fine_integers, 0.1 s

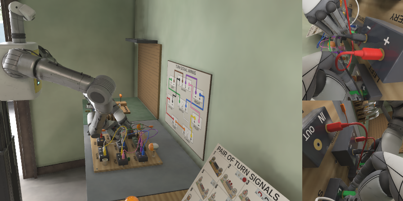R 564 -61 57, 65 -16 -74, 29 95 5, 1, tips 16 37 133, 17 61 135, 7 48 70, -11 45 63. L 646 66 57, 67 0 -74, -2 100 -1, 0, tips 17 -39 133, 17 -62 134, 7 -48 71, -11 -45 63. Base. Camera 347 -1417 680, 28 92 -27, 96 -28 3
56377,-6085,5683,3811,23762,-759,88,1644,3738,13347,1743,6050,13465,704,4842,7039,-1095,4538,6319,64649,6554,5658,-294,24074,-90,0,1669,-3883,13338,1729,-6195,13439,690,-4770,7081,-1127,-4494,6349,0,0,0

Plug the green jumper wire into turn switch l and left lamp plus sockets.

56444,-6202,5595,3818,23782,-773,2135,1441,2320,13399,1640,7829,13515,704,4742,7853,-1100,4428,6926,64780,6582,5535,-291,24097,-74,2125,1415,-2311,13441,1628,-7822,13544,680,-4767,7563,-1069,-4334,7055,5,1,2
